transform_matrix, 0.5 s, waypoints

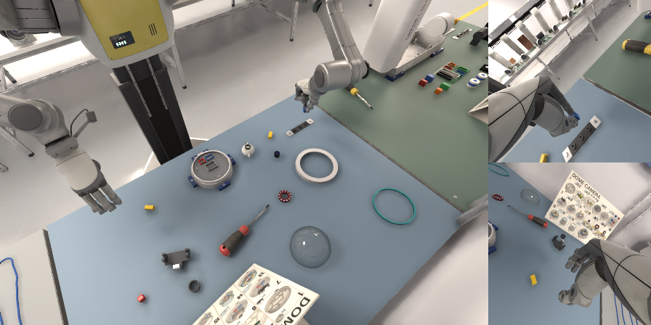R 527 -293 144, 0 1 -100, 100 1 0, 47, tips 13 19 134, 25 82 136, 7 83 135, -12 83 131. L 555 402 81, 0 0 -100, 96 -29 0, 0, tips 17 -39 133, 17 -61 135, 7 -49 68, -11 -47 61. Base. Camera 1004 -169 705, -50 31 -81, 58 81 -4
right matrix: -0.013 1.000 0.000 0.527 1.000 0.013 0.006 -0.293 0.006 0.000 -1.000 0.144; gripper: 0.047; thumb: 0.013 0.019 0.134; index: 0.025 0.082 0.136; middle: 0.007 0.083 0.135; ring: -0.012 0.083 0.131
left matrix: 0.288 0.957 0.004 0.555 0.957 -0.289 0.004 0.402 0.005 0.002 -1.000 0.081; gripper: 0.000; thumb: 0.017 -0.039 0.133; index: 0.017 -0.061 0.135; middle: 0.007 -0.049 0.068; ring: -0.011 -0.047 0.061
base: 0.000 0.000 0.000

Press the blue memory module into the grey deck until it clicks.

right matrix: -0.013 1.000 -0.002 0.528 1.000 0.013 0.007 -0.294 0.007 -0.001 -1.000 0.143; thumb: 0.013 0.018 0.134; index: 0.025 0.083 0.135
left matrix: 0.159 0.987 -0.004 0.528 0.987 -0.160 -0.002 0.212 -0.003 -0.004 -1.000 0.097; thumb: 0.019 -0.067 0.121; index: 0.022 -0.033 0.121; middle: 0.007 -0.049 0.067
